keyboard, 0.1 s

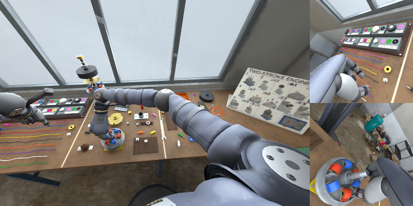R -272 523 276, -21 98 -1, 9 1 -100, 7, tips 15 32 124, 15 64 125, 7 45 63, -10 43 56, -22 42 51. L -527 419 287, 0 100 0, 83 0 -55, 10, tips 15 -29 124, 16 -64 125, 6 -43 74, -10 -40 66, -21 -39 59. Base. Head -24 45. Camera 1392, 0 71 71, 100 0 0

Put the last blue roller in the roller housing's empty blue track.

R> r3 L> x1
